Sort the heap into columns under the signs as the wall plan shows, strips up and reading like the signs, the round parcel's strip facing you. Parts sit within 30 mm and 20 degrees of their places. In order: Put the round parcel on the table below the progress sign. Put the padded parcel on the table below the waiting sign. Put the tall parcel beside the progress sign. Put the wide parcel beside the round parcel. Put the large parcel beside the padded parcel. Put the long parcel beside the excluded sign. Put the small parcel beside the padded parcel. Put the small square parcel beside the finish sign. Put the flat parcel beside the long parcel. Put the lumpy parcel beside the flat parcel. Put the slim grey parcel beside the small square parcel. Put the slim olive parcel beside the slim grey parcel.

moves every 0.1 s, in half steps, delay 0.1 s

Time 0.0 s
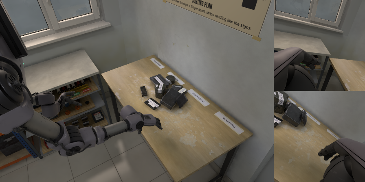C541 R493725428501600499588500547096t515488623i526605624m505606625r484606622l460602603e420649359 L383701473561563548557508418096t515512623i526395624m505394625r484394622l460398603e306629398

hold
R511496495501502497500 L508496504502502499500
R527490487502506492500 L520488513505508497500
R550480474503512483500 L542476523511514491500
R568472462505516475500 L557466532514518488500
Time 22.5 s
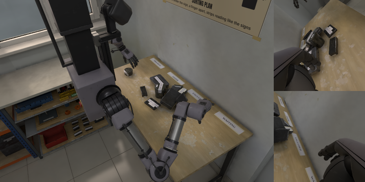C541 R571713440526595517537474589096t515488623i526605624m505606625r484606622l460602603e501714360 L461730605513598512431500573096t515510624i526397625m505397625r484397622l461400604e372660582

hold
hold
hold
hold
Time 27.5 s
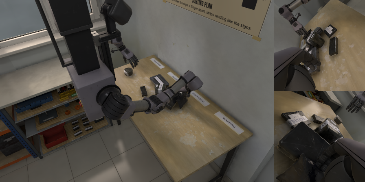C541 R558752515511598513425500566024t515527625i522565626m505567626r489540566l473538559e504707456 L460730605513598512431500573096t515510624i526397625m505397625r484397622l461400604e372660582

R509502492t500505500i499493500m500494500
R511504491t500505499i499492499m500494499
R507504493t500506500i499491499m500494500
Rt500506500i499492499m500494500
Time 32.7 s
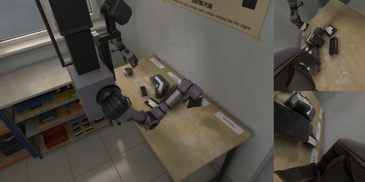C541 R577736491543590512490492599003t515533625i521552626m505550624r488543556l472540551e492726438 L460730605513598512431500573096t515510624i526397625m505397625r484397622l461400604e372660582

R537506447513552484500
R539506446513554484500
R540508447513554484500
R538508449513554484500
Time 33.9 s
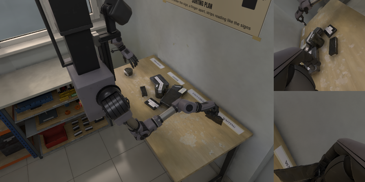C541 R601739458562574473574455550003t515533625i521552626m505550625r488543556l472540551e482733429 L460730605513598512431500573096t515510624i526397625m505397625r484397622l461400604e372660582

R525514472508530490500
R512524482504518495500
R504530495
R500522500502502499500
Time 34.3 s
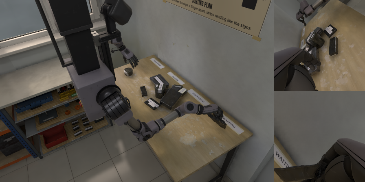C541 R605744453561572467579451537003t515534625i521552626m505550625r488543556l472540551e484733427 L461730605513598512431500573096t515510624i526397625m505397625r484397622l461400604e372660582

R500508500
hold
hold
hold
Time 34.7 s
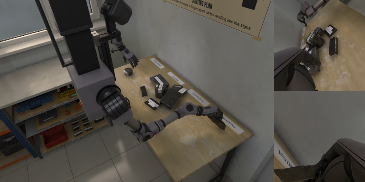C541 R605745453561572468578450537003t515534625i521552626m505551625r488543556l472540551e484733426 L461730605513598512431500573096t515510624i526397625m505397625r484397622l461400604e372660582

hold
hold
hold
hold
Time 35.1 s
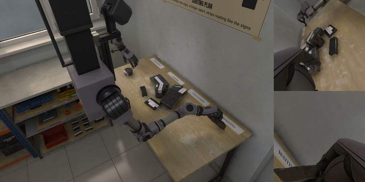C541 R605745453561572468578450537003t515534625i521552626m505550625r488543556l472540551e484733426 L460730605513598512431500573096t515510624i526397625m505397625r484397622l461400604e372660582

hold
hold
hold
hold
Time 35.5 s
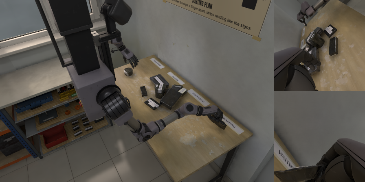C541 R605745453561572468578450537003t515534625i521552626m505551625r488543556l472540551e484733426 L460730605513598512431500573096t515510624i526397625m505397625r484397622l461400604e372660582

hold
hold
hold
hold
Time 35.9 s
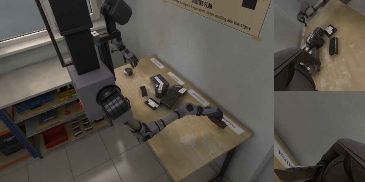C541 R605745453561572468578450537000t515536624i521552626m505550625r488543556l472540551e484733426 L460730605513598512431500573096t515510624i526397625m505397625r484397622l461400604e372660582

hold
hold
R504502495
R509506489i499492497
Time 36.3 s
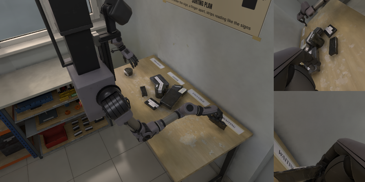C541 R605745453561572468578450537000t514536624i521552626m505550625r488543556l472540551e484733426 L460730605513598512431500573096t515510624i526397625m505397625r484397622l461400604e372660582

R515514483
R515522483
R500530493
R481530503
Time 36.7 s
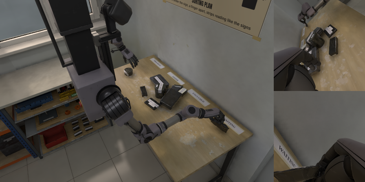C541 R607749450561572467578450537000t514535624i521552626m505550624r488543556l472540551e486733423 L461730605513598512431500573096t515510624i526397625m505397625r484397622l461400604e372660582

R463528503
R453520495
R453518488
R456522484
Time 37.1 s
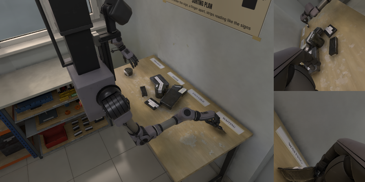C541 R599754449561572467578450537000t514535624i521552626m505549624r488543556l472540551e478736421 L460730605513598512431500573096t515510624i526397625m505397625r484397622l461400604e372660582

R460524483
R466524484
R474522486
R482518490
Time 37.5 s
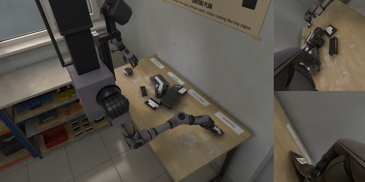C541 R591758446561572468578450537000t515536624i521552626m505548624r488543556l472540551e470738417 L460730605513598512431500573096t515510624i526397625m505397625r484397622l461400604e372660582

R489512495
hold
hold
hold
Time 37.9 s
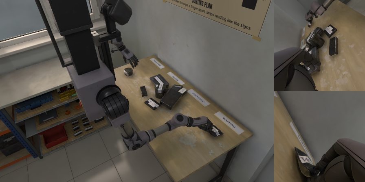C541 R590760445561572468578450536000t516535624i521552626m505548624r488543556l472540551e469738416 L461730605513598512431500573096t515510624i526397625m505397625r484397622l461400604e372660582

hold
hold
R500500500
hold
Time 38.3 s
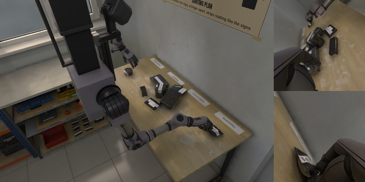C541 R590760445561572468578450536000t517536624i521552626m505548624r488543556l472540551e469738416 L461730605513598512431500573096t515510624i526397625m505397625r484397622l461400604e372660582

hold
hold
hold
hold
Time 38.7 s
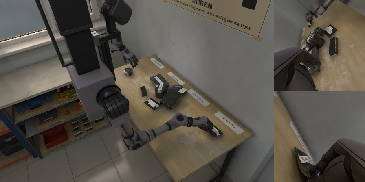C541 R590760445561572468578450536000t517536624i521552626m505548624r488543556l472540551e469738416 L461730605513598512431500573096t515510624i526397625m505397625r484397622l461400604e372660582

hold
hold
hold
hold
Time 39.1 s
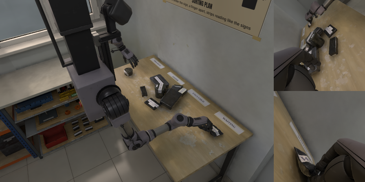C541 R590760445561572468578450536000t516537624i521552626m505547623r488543556l472540551e469738416 L461730605513598512431500573096t515510624i526397625m505397625r484397622l461400604e372660582

hold
hold
Ri499491497
hold
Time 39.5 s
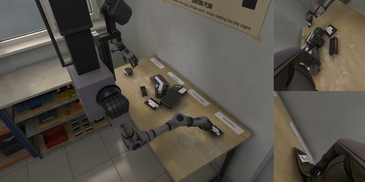C541 R590760445561572468578450536000t515538624i521553626m505546623r488543556l472540551e469738416 L460730605513598512431500573096t515510624i526397625m505397625r484397622l461400604e372660582

Rt501509497i499492497m500501500
Rt501503499i500499499m500507502r500498504l500499503
Rt500493501i501509500m500514502r500499506l501497506
Rt499489502i501513501m500515502r500498508l500499505
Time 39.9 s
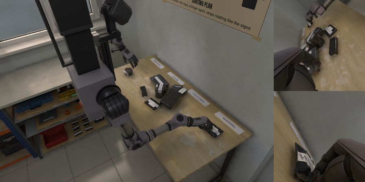C541 R590760445561572468578450537000t516539623i521553626m505553624r488541559l473539554e469738416 L460730605513598512431500573096t515510624i526397625m505397625r484397622l461400604e372660582

Ri501512500m500511501r500499507l500499505
Ri501506499r500499504l500500504
Rt500498500l500499503
hold
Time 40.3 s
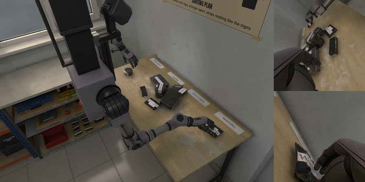C541 R590760445561572468578450537020t515530625i522564625m505564625r489540566l473538560e469738416 L460730605513598512431500573096t515510624i526397625m505397625r484397622l461400604e372660582

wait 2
R492498496t500497500i500503501m500503500
R478496488t500495500i500505501m500505500
R463494481498498501500i500504500
R456488477499496506500
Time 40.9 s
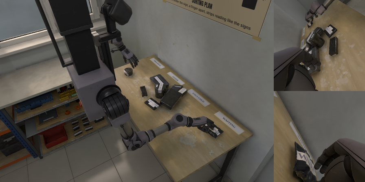C541 R587759444561572468578450537027t515526625i522568626m505568625r489540566l473537560e465739415 L461730605513598512431500573096t515510624i526397625m505397625r484397622l461400604e372660582

R463480477499492510500
R480474484499486513500
R494470492499480517500
R498466494500476522500
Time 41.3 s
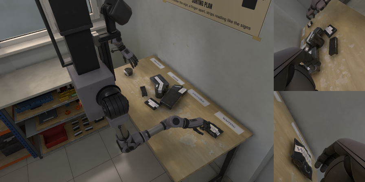C541 R581755440558576472579456543030t515525625i522569625m505569625r489540566l473537560e460739413 L460730605513598512431500573096t515510624i526397625m505397625r484397622l461400604e372660582

R497460495501470523500
R495454496502462525500
R497452495503458527500
R497448492505456526500
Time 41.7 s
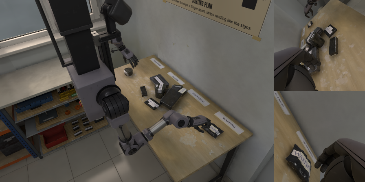C541 R579747439549586486573468561030t515525625i522569625m505569625r489540566l473537560e470739404 L460730605513598512431500573096t515510624i526397625m505397625r484397622l461400604e372660582

R497448492507454524500
R494450492510454522500
R494452492512456521500
R496458491509462518500
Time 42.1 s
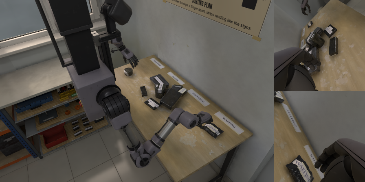C541 R578737439537593504553475581030t515525625i522569625m505569625r489540566l473537560e487731379 L461730605513598512431500573096t515510624i526397625m505397625r484397622l461400604e372660582

R500466493509468513500
R499476496508478509500
R501486497506488506500
hold
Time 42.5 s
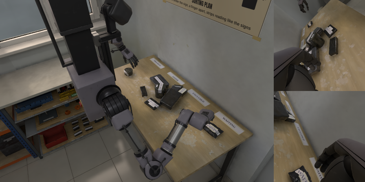C541 R577730438527595515537475589030t515525625i522569625m505569625r489540566l473537560e496721365 L461730605513598512431500573096t515510624i526397625m505397625r484397622l461400604e372660582

hold
hold
hold
L508500487499498498500t500501500i500499500m500499500r500498500l500499500
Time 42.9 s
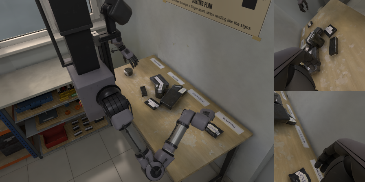C541 R577730438526595516537475589030t515525625i522569625m505569625r489540566l473537560e496720365 L460730605513598512431500573096t515510624i526397625m505397625r484397622l461400604e372660582

L521500474498494497500t500502499i500497499m500497500r500497500l500498499
L537500454498490494500r500497500
L552500434497486492500
L565500417496482491500t500501500
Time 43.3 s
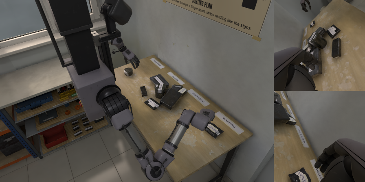C541 R577730438526595516537475589030t515525625i522569625m505569625r489540566l473537560e496720365 L466730598515598512428503569096t515511623i526395624m505394625r484394622l460398603e371661582

L573500407494480487500
L578500403494480487500
L579498405494480487500
L578498408494480487500
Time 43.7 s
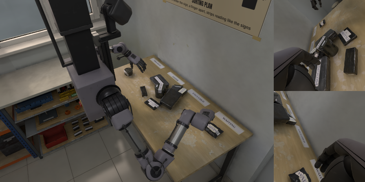C541 R577730438526595516537475589030t515525625i522569625m505569625r489540566l473537560e496720365 L481730579521597510419511558096t515512623i526394624m505394625r484394622l460398603e376697571

L573498411492480488500
L572500409492480488500
L570500410493482490500
L572500409493482490500
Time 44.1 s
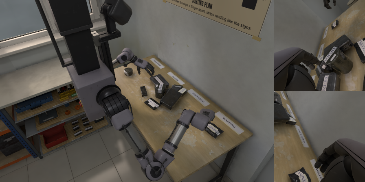C541 R577730438527595516537475589030t515525625i522569625m505569625r489540566l473537560e496720365 L497729560528596509413521545096t515512623i526394624m505394625r484394622l460398603e401731542

L570502413493482490500
L563516425494484492500
L552532444496488493500
L538540470
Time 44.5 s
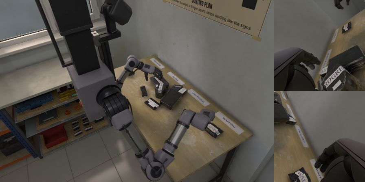C541 R577730438527595516537475589030t515525625i522569625m505569625r489540566l473537560e496720365 L512731543533594508410529533096t515512623i526394624m505394625r484394622l460398603e425738505

L521536491
L507522503500500500500
L501510502
hold
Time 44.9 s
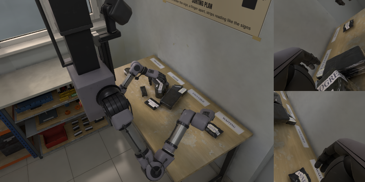C541 R577730438526595516537474589030t515525625i522569625m505569625r489540566l473537560e496720365 L515737541534594508410530531096t515512623i526394624m505394625r484394622l460398603e426737501

hold
hold
hold
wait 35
L503506501
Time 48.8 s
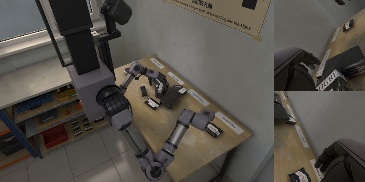C541 R577730438526595516537475589030t515525625i522569625m505569625r489540566l473537560e496720365 L515737541534594507410530531096t515512623i526394624m505394625r484394622l460398603e426738501

L506516501
L508526502
L508532502
L510534501
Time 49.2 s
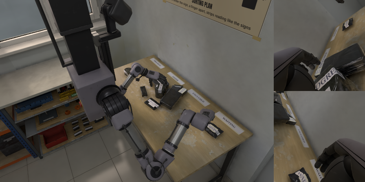C541 R577730438526595516537475589030t515525625i522569625m505569625r489540566l473537560e496720365 L517742541534594507410530531096t515512623i526394624m505394625r484394622l460398603e425738501

L510532501
L510528501
L507522503
L503512501
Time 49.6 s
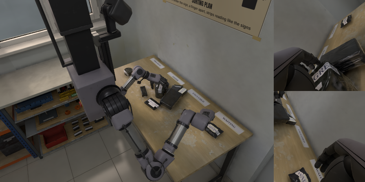C541 R577730438526595516537475589030t515525625i522569625m505569625r489540566l473537560e496720365 L519748542534594507410530531096t515512623i526394624m505394625r484394622l460398603e424738500

hold
hold
Lt500494501i499506501m500502500r500502500l500501501
Lt500490501i499510501m500506500r500505500l501504502
Lt500488501i499512501m500509500r501508500l501506503
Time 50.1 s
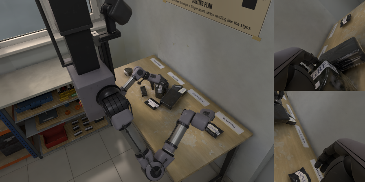C541 R577730438526595516537475589030t515525625i522569625m505569625r489540566l473537560e496720365 L519749542534594508410530531096t515509624i526398625m505395625r484395622l460399604e424738500

Lt500489500i500501500m500510500r501510500l501507503
Lt500499500m500510500r501510500l501506503
Lm500511500r501511500l501506503
Lt500492501i499509501m500501500r500499500
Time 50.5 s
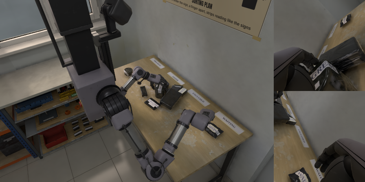C541 R577730438526595516537475589030t515525625i522569625m505569625r489540566l473537560e496720365 L519749542534594508410530531084t515502624i525401625m505405625r485406622l462407607e424738500

Lt500477500i499513501m500501500r500499500
Lt501466499i499516501m500502500r500501500
Lt502468498m500506500
Li499515501m500508500l500501500
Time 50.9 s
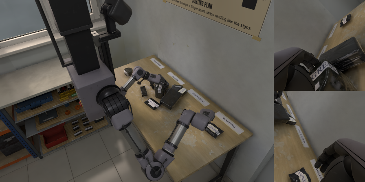C541 R577730438526595516537475589030t515525625i522569625m505569625r489540566l473537560e496720365 L519749542534594508410530531080t514499624i525405625m505405625r485406622l463410609e424738500

Lr500504500
hold
hold
L500482500
L499462503
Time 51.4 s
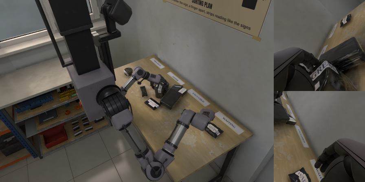C541 R577730438526595516537475589030t515525625i522569625m505569625r489540566l473537560e496720365 L519748541534594507410530531079t514499624i525405625m505406625r485406621l463411609e424738500

L500434507499498498500
L499420520500496500500
L494436559498488501500
L488458599499480503500
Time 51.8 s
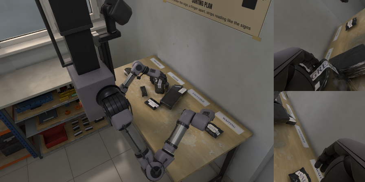C541 R577730438527595516537475589030t515525625i522569625m505569625r489540566l473537560e496720365 L518734547534594508409530528079t515499624i525405625m505406625r485406621l463411609e428737508

L484474621499476503500
L485478623500476500500
L487484621500476500500
L486486620500476500500
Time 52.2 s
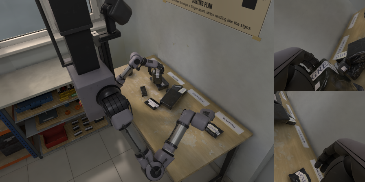C541 R577730438526595516537474589030t515525625i522569625m505569625r489540566l473537560e496720364 L515730572530594513405529511079t515499624i525405625m505406625r485406621l463411609e420733534

L487488621501474502500
L486492620501474502500t503470498m500507500r500505501
L486498620502476499500
L486504620502476499500
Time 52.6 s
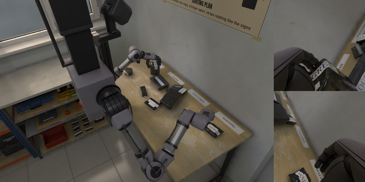C541 R577730438526595516537474589030t515525625i522569625m505569625r489540566l473537560e496720364 L512728598527595518404528494079t515499624i525405625m505406625r485406622l463411609e414725551

L485508623502474499500r500503500
L487512619502476499500
L487518619502476499500
L486520617504476499500
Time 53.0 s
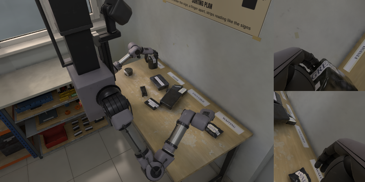C541 R577730438526595516537474589030t515525625i522569625m505569625r489540566l473537560e496720364 L508731624524594522407529477079t515499624i525405625m505406625r485406622l463411609e414718560

L487524619504476499500
L487526611503476498500
L490536593503480498500
L494546567503486501500
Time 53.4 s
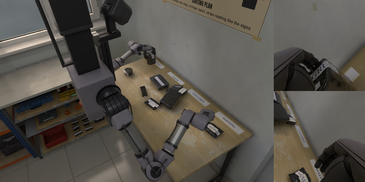C541 R577730438527595516537474589030t515525625i522569625m505569625r489540566l473537560e496720365 L505736647521594528413531462079t515499624i525405625m505406625r485406622l463411609e421712565

L499556534503492501500
L502554511
L502548496
L502534496
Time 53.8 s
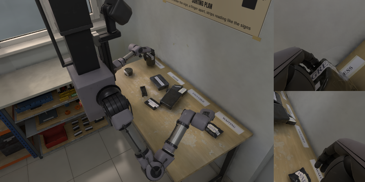C541 R577730438526595516537475589030t515525625i522569625m505569625r489540566l473537560e496720365 L504747652520594529414531460079t515499624i525405625m505406625r485406622l463411609e425711564

L502516499
hold
hold
hold
Lt501485500i500508501m500503500r500502500
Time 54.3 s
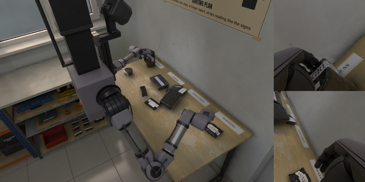C541 R577730438526595516537475589030t515525625i522569625m505569625r489540566l473537560e496720365 L505749652520594529414531460079t515499624i525405625m505406625r485406622l463411609e426712564

L500504500t501500500i500501500m500501500r500501500
Lt500501500i500499500m500499500r500499500l500499500
Lr500499500
Lt500500501i500500501m500499500r500498500l500499500
L499502498t500500501i500500501m500499500l500499500
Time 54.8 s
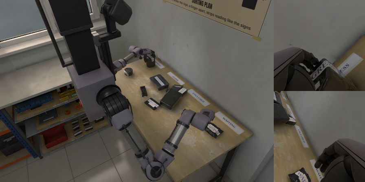C541 R577730438526595516537474589030t515525625i522569625m505569625r489540566l473537560e496720365 L505749652520594529414531460084t515502624i525403625m505404625r485405622l463410609e426712564

Lt500504500i500497500m500495500r500495500l499496498
Lt500507499i500495500m500493500r499494500l498493497
Lt500505499m500495500r500496500l498493497
Lt500502500i500499500m500499500
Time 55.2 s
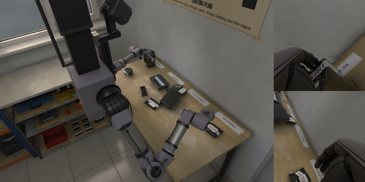C541 R577730438526595516537475589030t515525625i522569625m505569625r489540566l473537560e496720365 L505749652520594529414531460095t515507624i526397625m505399625r484399622l462406607e426712564

L499492498t500499501i500502501m500501500
L497480495i500503501
L492462491
L488444486
